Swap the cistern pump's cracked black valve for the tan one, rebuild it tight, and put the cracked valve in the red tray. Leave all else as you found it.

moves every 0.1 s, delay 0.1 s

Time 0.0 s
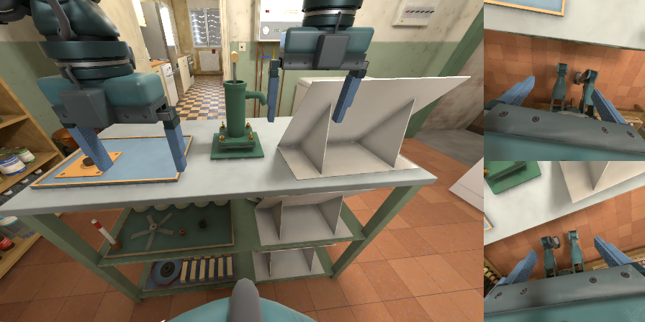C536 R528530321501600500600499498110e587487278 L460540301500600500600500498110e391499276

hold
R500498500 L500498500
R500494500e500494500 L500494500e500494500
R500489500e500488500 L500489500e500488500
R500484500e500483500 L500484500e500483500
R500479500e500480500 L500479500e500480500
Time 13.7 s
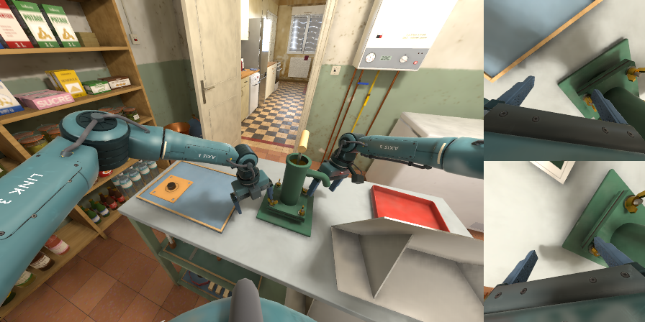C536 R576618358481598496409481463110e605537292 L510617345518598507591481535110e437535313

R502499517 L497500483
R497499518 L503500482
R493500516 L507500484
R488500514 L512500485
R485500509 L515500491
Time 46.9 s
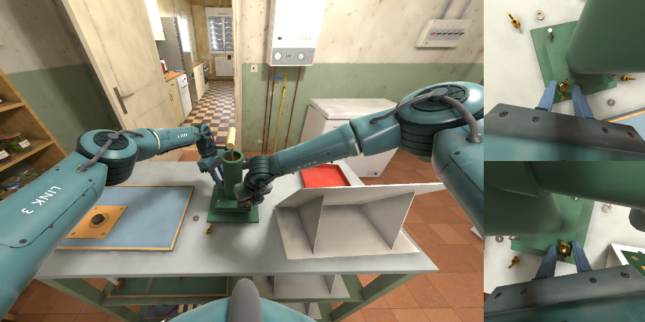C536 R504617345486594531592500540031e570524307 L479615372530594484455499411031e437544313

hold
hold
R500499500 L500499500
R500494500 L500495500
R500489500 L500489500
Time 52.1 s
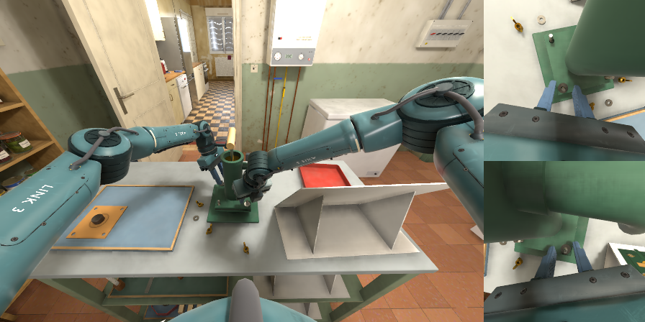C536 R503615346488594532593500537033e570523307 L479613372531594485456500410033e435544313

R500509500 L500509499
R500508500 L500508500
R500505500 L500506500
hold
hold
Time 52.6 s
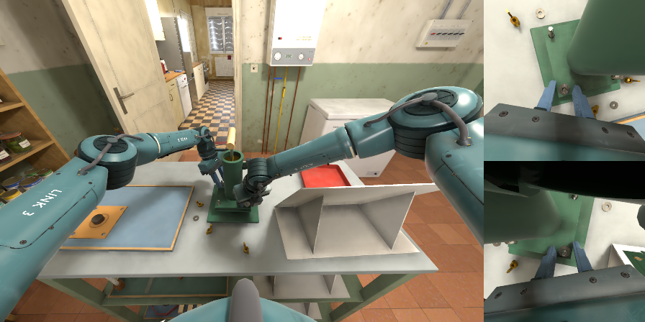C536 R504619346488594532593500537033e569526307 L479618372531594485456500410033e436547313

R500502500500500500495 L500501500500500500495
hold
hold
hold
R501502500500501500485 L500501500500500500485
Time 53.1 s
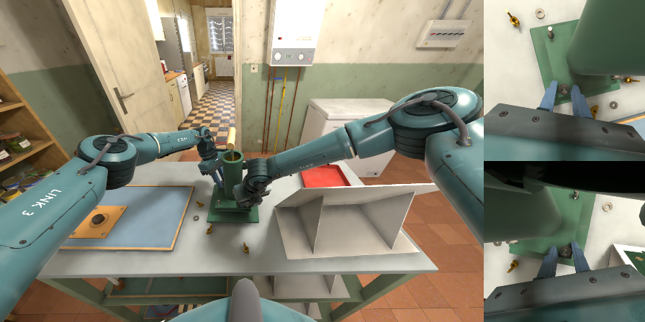C536 R503619346487594532593500537028e569526308 L479618372531594485456500410028e436547313

hold
hold
hold
R501501500 L500500500
R501495500499500500490 L500496500499500500490
R500488500 L500490501
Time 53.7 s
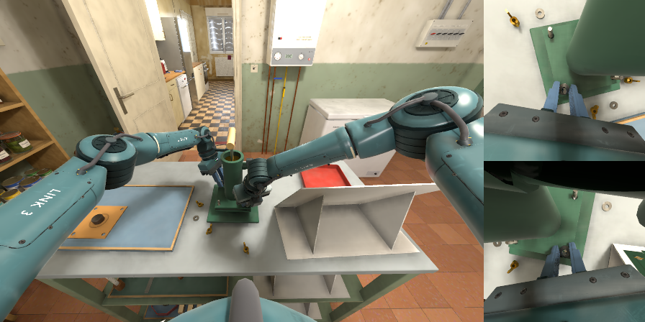C536 R504619346487594532593500537020e569525307 L479618372531594485456500410019e435546313

R500483500 L501486501
R501483498500501500500 L500486500
R505487487500507500500 L497486500
R509492473500514500500 L492487499500498500500
R513501460500518499500 L479492496500495500500
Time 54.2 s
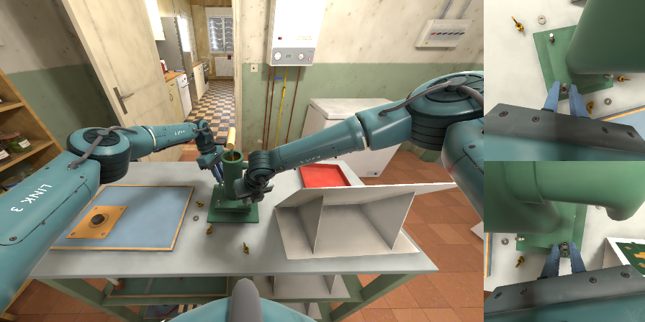C536 R505611342489594533595501530019e571521306 L479611372531594485456500410019e434543313

R516511454500518499500 L467500493500493500500
R519519454500515500500 L464513493500493500500
R523522458499512500500e506507499 L470524494500494500500
R528526463499509500500e515518500 L480532496500495500500
R529528469499507500500e523531501 L487535498500496500500
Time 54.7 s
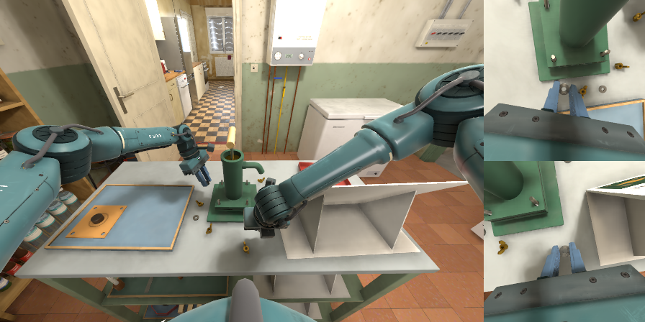C536 R515618319499594534600500503019e573518305 L463615369532594489467500406019e419539310

R521527480500505500500e521536503 L494530499
R510524490e513534503 L498523499500499501500
R503514497e505519502 L499512500
Re502507500
R500500500
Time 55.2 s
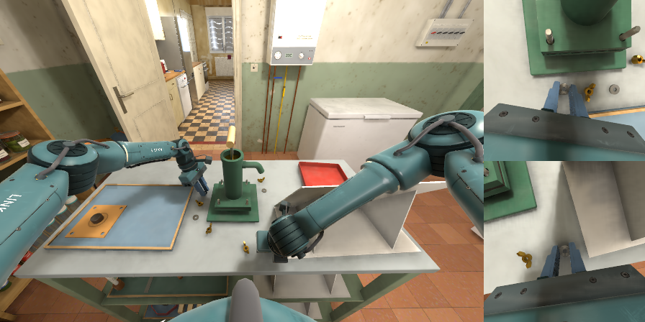C536 R522629312501594535600500497019e582533305 L460627368532594489470500405019e418547309

L500500500
R500500500 L500500500
R500505500 L500505500
R500509500 L500509500
R500508500e500508501 L501508500
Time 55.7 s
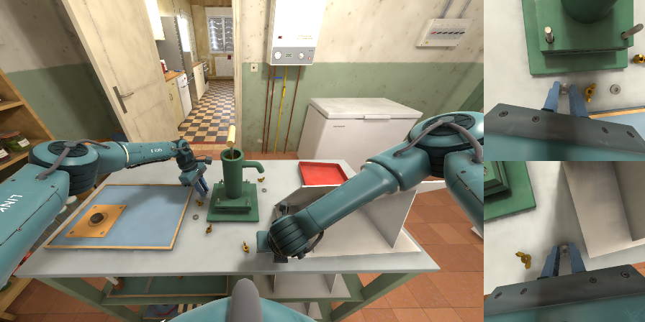C536 R522630312501594535600500497019e582534306 L460628369532594489470500405019e418547310

R500505500500500500514e503509500 L501504500500500499514
Re502507500 L500502500
hold
hold
R497502500499500500500 L500499501500500501500
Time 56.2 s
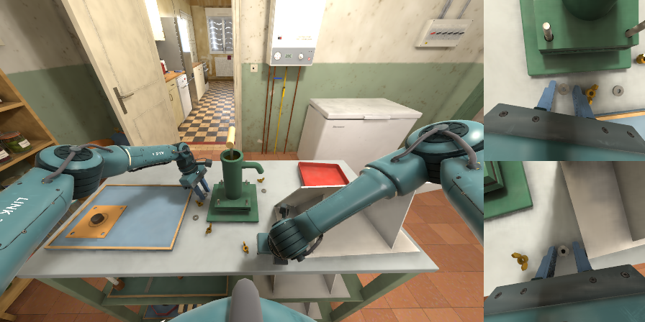C536 R523631312501594535600500497032e583537306 L460630369533594489470500405033e419550310

R497495500 L499488501501502502500
R498486501 L498477500503506503507
R499480500 L495477499508514507500
R500479499 L494483498512521511510
R500480500 L493487499513526513500
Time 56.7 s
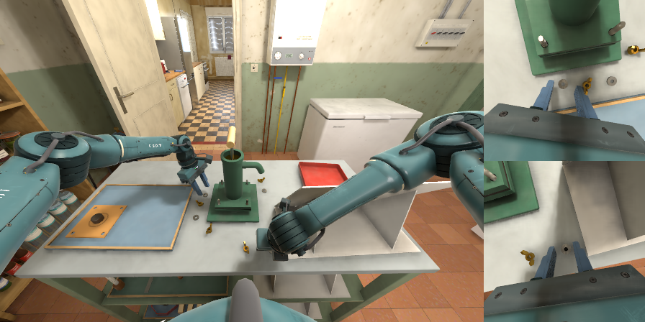C536 R522625311501594534600500497033e583533305 L459622368524597493456505411044e417543309

R500481501 L492489499514527513507e494480496
R500488501 L492489499515528513500e492481495
L492488500515528514507e491483494
L492487501515528514500e489488494
L494488501515527513507e487491493
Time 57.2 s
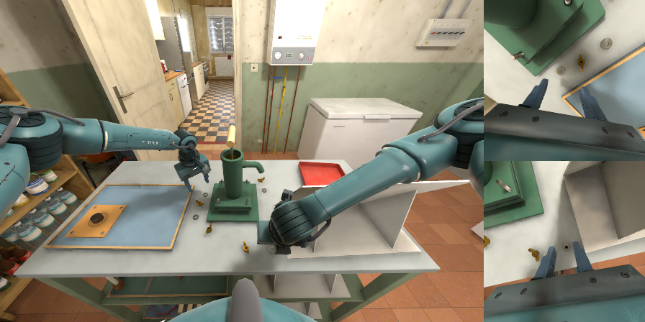C536 R522618312501594534600500497033e585527303 L455615368500599515416508447061e413531307

L497486501516527510500e484491491
L501485501517527507509e478496488
L505483503519527502500e474498485
L508482503520527498508
L510482502520527497500
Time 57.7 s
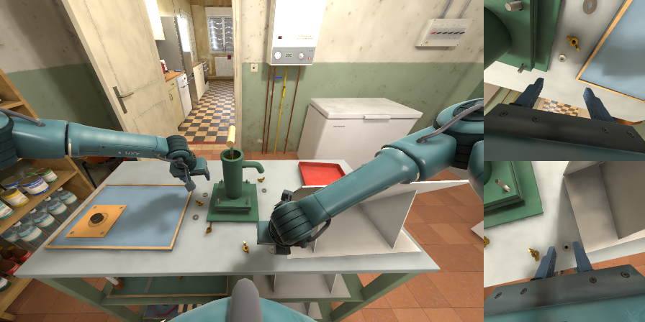C536 R522618312501594534600500497033e585527303 L455607369503589546400505496082e403528301

L511481501520528496508
L511481501520528496500
L511481500519527496506
L512481498518527493500
L514482496516527489500
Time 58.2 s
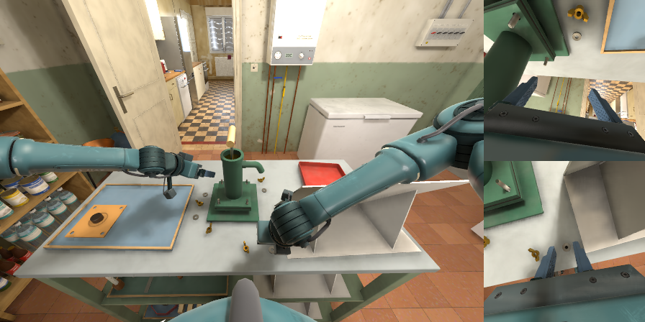C536 R522618312501594534600500497033e585527303 L461597369538566564413503548099e389530291

L515483495513527486500
L515482495510526483505e512476506
L515480494510527481500e512489509
L515482491509528482503e508510511
L514483490509528482500e510517514
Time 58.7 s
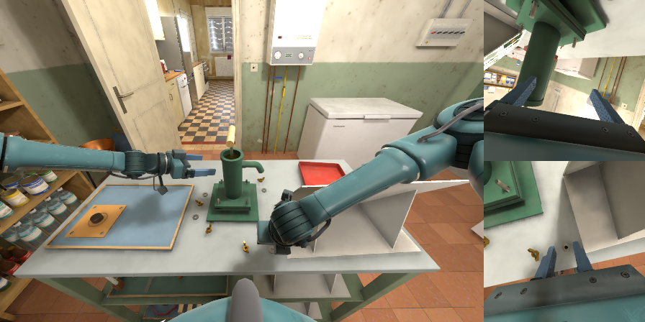C536 R522618312501594534600500497033e585527303 L469587366582535545449507586107e388525290

L513482489509528482503e515520518
L513481489509527481500
L511482489508526482500
L506489492506518488500
L502496497
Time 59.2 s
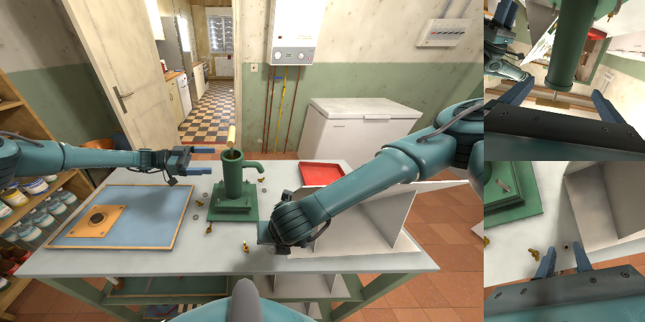C536 R522618312501594534600500497033e585527303 L476578361600503502498501600110e397537299

hold
hold
L512501499
L524502499
L532502499
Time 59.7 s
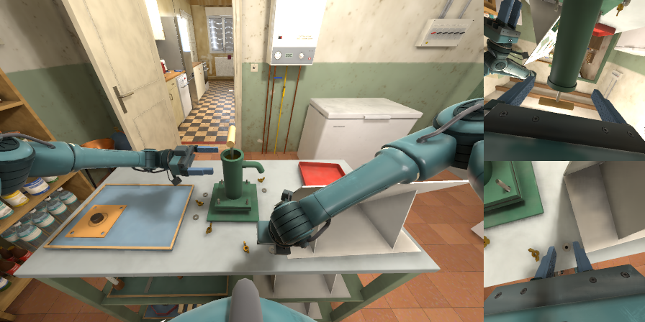C536 R522618312501594534600500497033e585527303 L479578360600500499501500600110e400538301

L533501499
L528500499
L521500500
L516500500
R500500500500501500500 L512500500500500500485
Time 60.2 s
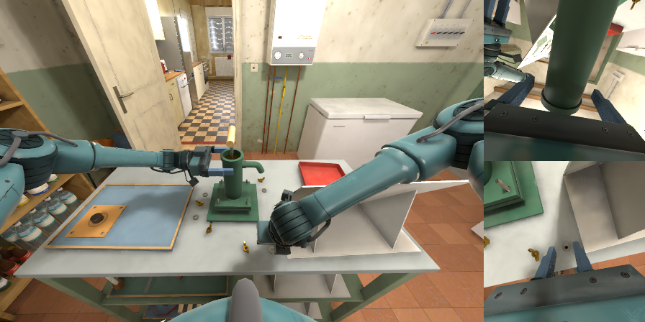C536 R522618312501594534600500497033e585527303 L494579360600500499501500600110e406539305

R499499501500505501500 L507500500
R498498503499510501503 L502500500500500500460
R496497506499518501500 L500500500500500500460
R495496509498525501504 L500499500500500500460
R494496510498530502500 L500495501500500500460
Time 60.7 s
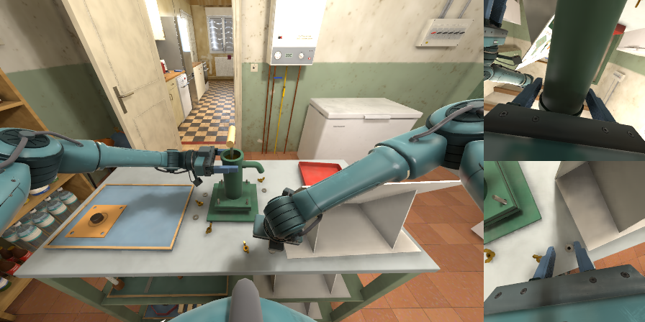C536 R521617313507594532597501477038e583528304 L496579360600500499501500600078e408540306

R493495510498532502500 L500491501500500500460
R493495510498533502500 L499486501500499499490
R493495510498532502503 L499480501500499499490
R493495509498532502500e486503504 L500473500500500498490
R492494508499533502500e488500503 L500467500
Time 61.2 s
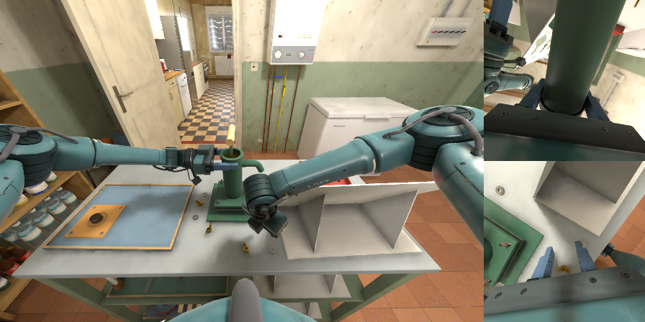C536 R518615319520596519566501425041e577531306 L496576359600502499501501600068e407538304

R492494508499533502500 L499467501501499498500
R492494508499532502504 L496467504501498499500
R492494509499532502500 L488470514501494499500
R491495509500532503500 L479476523502489498500
R491496510501532503500 L472483531502485498500
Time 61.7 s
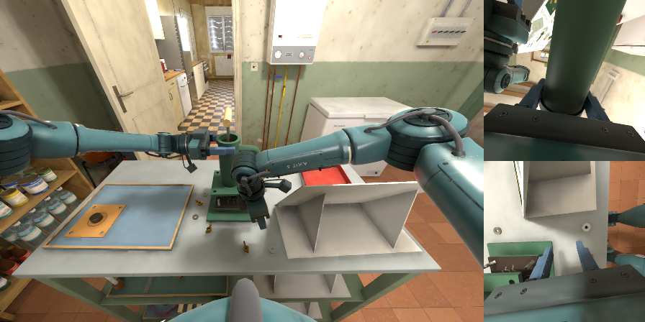C536 R514611324523597503510501401045e571532308 L492564364600502506494501600068e404530302

R491495511502532502504 L469484536501484498500
R491495511502533502500 L470486539501484497500
R492495510502533503500 L473489540501484497500
R492495511502533503500 L476493543501484498500
R491495511502532502504 L478496543501485499500
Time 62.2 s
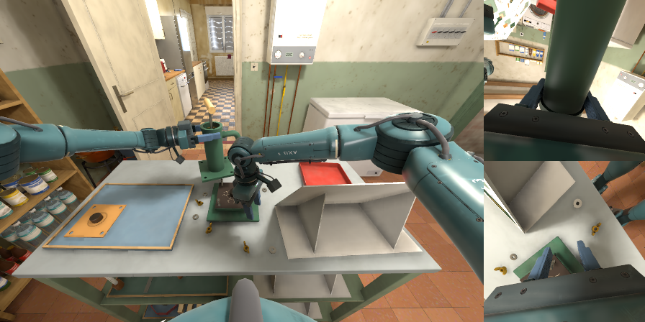C536 R509609331517598493450502413049e568535308 L476563385594501535465500594068e401532300

R491495511502532502500 L479502539501484498500
R491495511503533503500 L479510535501483498500
R491495511503533503500 L480519529500483499500
R491495512502533502503 L481522525500484499500
R491496512502532501500e493496500 L485521518501488499500
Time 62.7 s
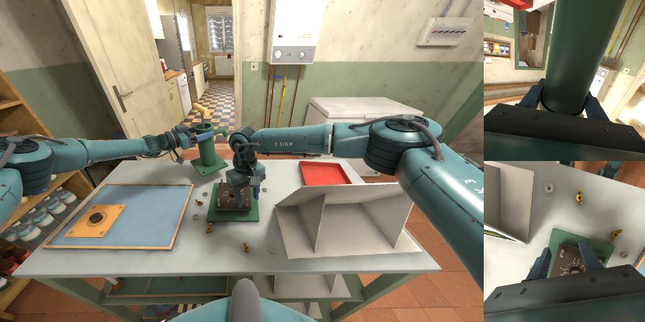C536 R504607338507599489409501458056e565536309 L464574405578501562438500578068e404542303

R491497511503532501500e492497501 L490518512501492498500
R492498511504532500500 L497512504501496498500
R492499511503533499500 L502506499
R491499511503533499500 L503500498
R491499511503533499500 L502497499
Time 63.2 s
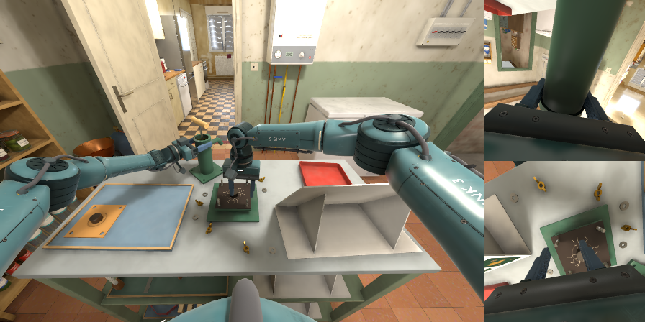C536 R499607345501600491402502519056e561536309 L460588409571501570430500571068e408553304

R492499512503532499500 L502500499
R492500513503533499503 L502503500499500499500
R492501513503532499500 L502503500
R492501513503532499500
R492500514503533499500
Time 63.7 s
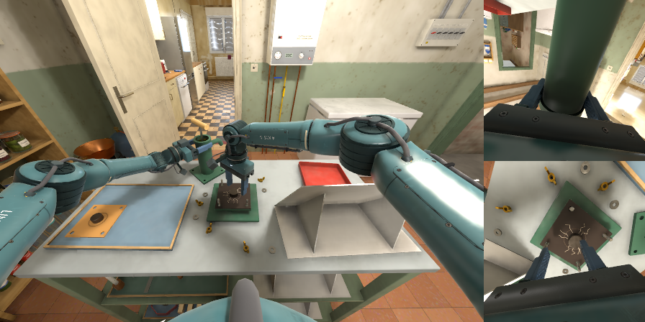C536 R494608353499600497430502572059e554536310 L460588410571500570430499571068e410555305

R492500513503531499500
R495500508502519499500
hold
R500500500500501500500
hold
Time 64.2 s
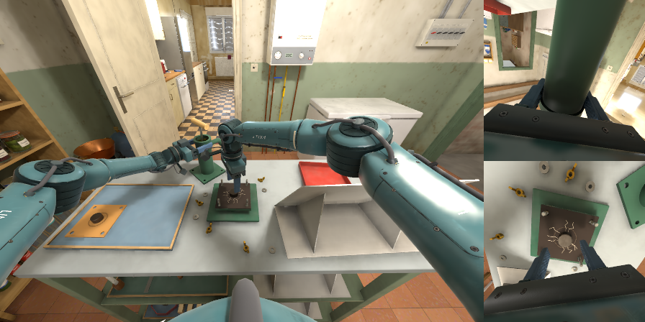C536 R492608357500600500460500592059e548537310 L460588410571500570430499571068e410555305

hold
Re496491499
Re492482497
Re490480496
R500499501e489482495
Re488484495
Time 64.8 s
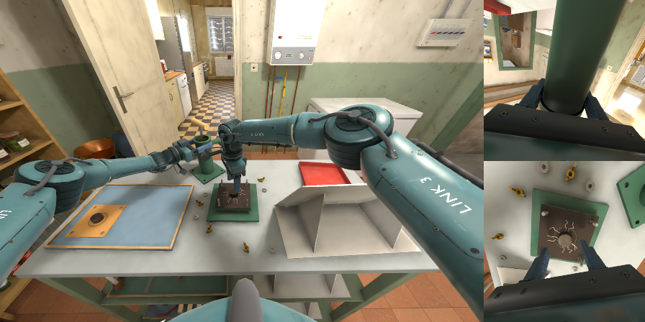C536 R492608357500600500460500592059e545531309 L460588410571500570430499571068e410555305

Re488485494
R500499500e486485493
Re486487493
hold
hold
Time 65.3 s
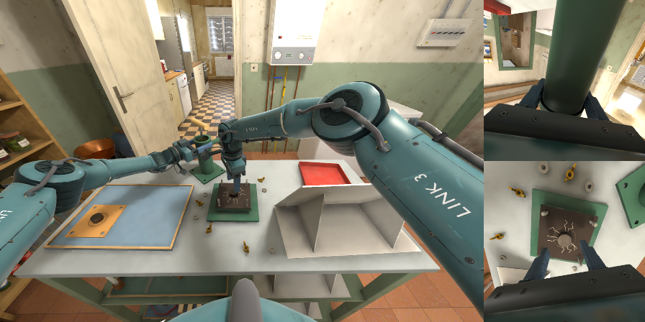C536 R492608357500600500460500592059e538523306 L460588410571500570430499571068e410555305

hold
L500496500500500500500
hold
R500499500
R500498499501500500500
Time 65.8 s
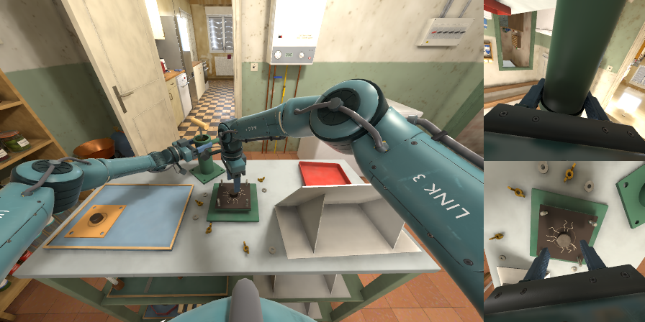C536 R492608357500600499460501592059e537523305 L460588410571500570430499571068e409555305

hold
L500495499
hold
hold
hold
R500510499 L500499499500500500524
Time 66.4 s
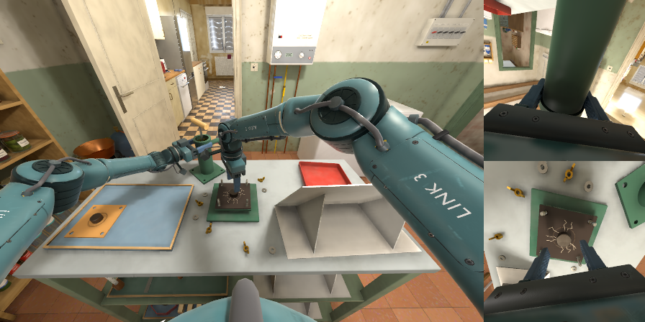C536 R492608357500600500460500592059e537522305 L460588410571500570430499571068e409555305

R500521499e503518505 L499499497500500500537
R500523498e506521506 L493503490499500499500
R501519499e506519505 L484510481499500500529
R500517500e503517504 L475512474498499500500
R500514500500500500491e505515503 L470506472497496501507
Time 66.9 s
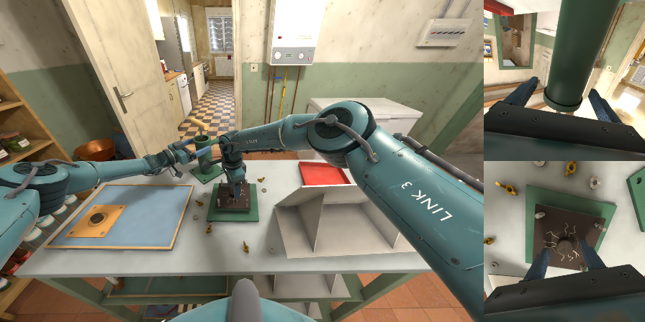C536 R492618357500600500460500592059e539530308 L455589405571500570430500571103e404554303

R500508500 L467505474493490503500
R500503500500500500465 L468507478490485505493
R500500500 L476507484490487505500
L485506490493491504500
L490504495495493503500
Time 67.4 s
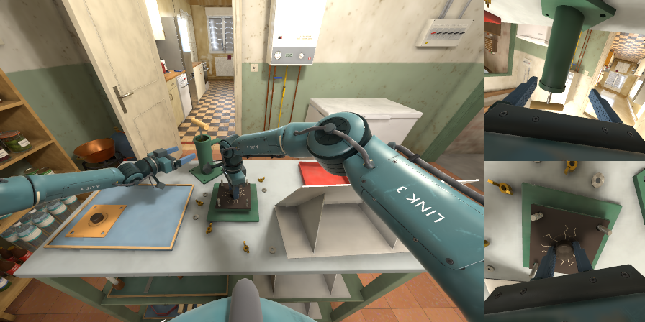C536 R492621357500600500460500592033e540535308 L439593394555514582417504555100e384551288

L490503496495493502500
L490503495495493502500e492507488
L491503494495494502500e494501492
L492502494496494502500e496489497
R500497500 L491503494495493503494e499477503
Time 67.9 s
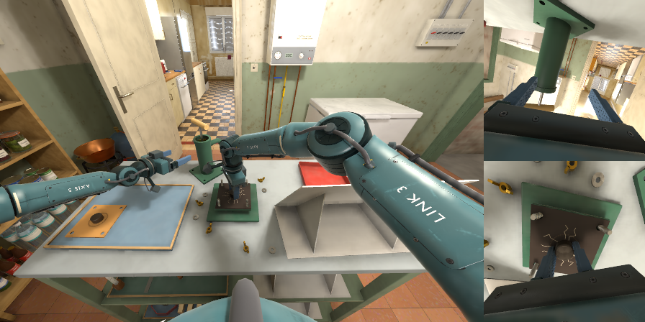C536 R492621357500600500460500592033e540535308 L434595391544524587410505544100e380554281

R500494500 L486506492493490504500e500466505
R500491500e501497501 L482507490491488504500e502463505
R500491499e505498501 L480507490490487504500
R500489500e507500502 L479507488489485504494
R500487500e507498501 L474509485487482504500e509463504
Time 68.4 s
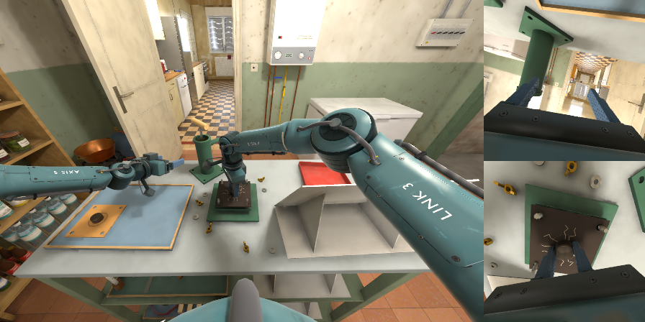C536 R492617357500600500460500592033e541533308 L426597386524539589403504524089e380537283

R500486500e506496501 L468510481485479503494e505474499
R503484500 L466511478483477500500e499485494
R508484502 L465512475481475497495e497491493
R524488507 L465512474480474496500e496496493
R538493511 L466511473480474495494e494502492
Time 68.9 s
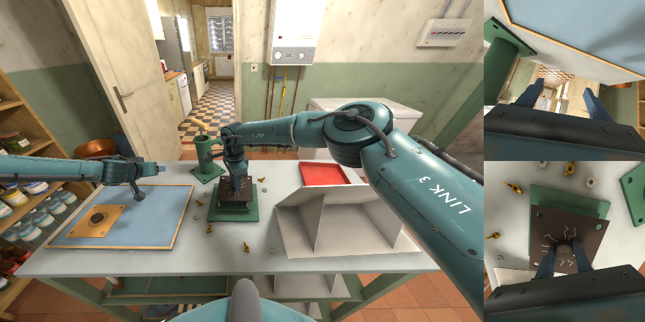C536 R494610358500600500460500592033e545531309 L408603374489564576402505482076e381525281

R547496514 L467510473480474494500e492509492
R549497515 L468510473481474493496e491515492
R550499515 L467510473483474491500e490520491
R550500514 L468510472484474489500e489521488
R550500514 L469509473487474486500e490520488
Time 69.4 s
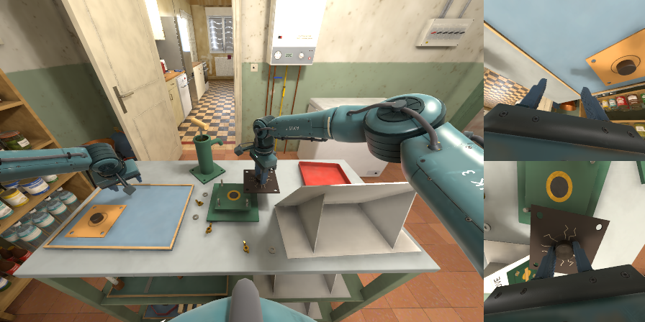C536 R520608365500600500460500592033e561528309 L390608360472588539422503438066e376531276

R550502514 L470509473489474484495e491514487
R546508513 L471508474489474484500
R540515512 L473508474489474484500
R531527509 L473508475489475484500
R522536507 L474507476490476485500
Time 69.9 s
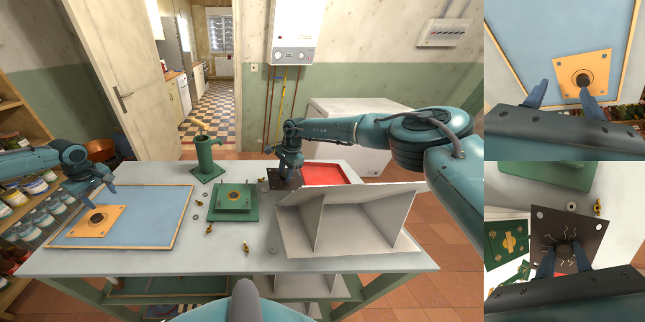C536 R544613372500600500460500592033e573532308 L375613345489599508462504408061e372537270

R511535504 L485504486494485491500
R503527502 L495502495498495497500
R500515500
hold
R500499500
